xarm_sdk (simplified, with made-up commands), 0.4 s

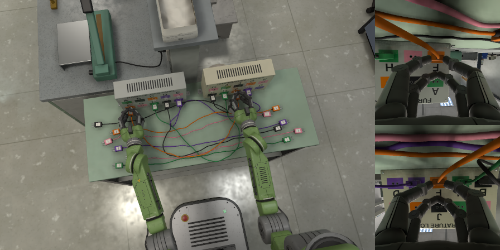R 656 -203 907, 94 -2 -35, 2 100 0, 17, tips 18 -14 145, 18 19 145, -18 4 147, -18 -5 147. L 659 279 908, 93 8 -35, -8 100 0, 18, tips 18 16 146, 18 -18 146, -18 -5 146, -18 6 145. Base. Camera 280 91 2014, 25 -4 -97, -17 -99 0
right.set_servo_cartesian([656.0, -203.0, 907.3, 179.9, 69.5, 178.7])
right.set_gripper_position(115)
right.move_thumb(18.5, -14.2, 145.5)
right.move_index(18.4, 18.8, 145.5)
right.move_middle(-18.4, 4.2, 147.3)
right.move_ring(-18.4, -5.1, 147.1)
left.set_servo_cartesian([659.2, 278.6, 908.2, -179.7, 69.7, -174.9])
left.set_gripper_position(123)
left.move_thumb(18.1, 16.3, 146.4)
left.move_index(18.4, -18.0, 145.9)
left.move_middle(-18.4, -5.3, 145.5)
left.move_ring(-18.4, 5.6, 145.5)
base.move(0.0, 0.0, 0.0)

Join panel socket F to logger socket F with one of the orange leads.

right.set_servo_cartesian([669.2, -203.3, 908.4, 179.8, 69.8, 178.5])
right.set_gripper_position(14)
right.move_thumb(18.4, 8.1, 134.1)
right.move_index(18.4, -14.1, 128.1)
right.move_middle(-18.4, -32.3, 121.3)
right.move_ring(-18.4, 31.7, 121.7)
left.set_servo_cartesian([671.6, 277.9, 907.5, -179.6, 69.8, -174.8])
left.set_gripper_position(21)
left.move_thumb(18.8, 5.9, 142.4)
left.move_index(19.4, -1.4, 139.4)
left.move_middle(-18.4, 9.7, 138.0)
left.move_ring(-18.4, -9.4, 138.0)
base.move(0.1, 0.0, 0.0)
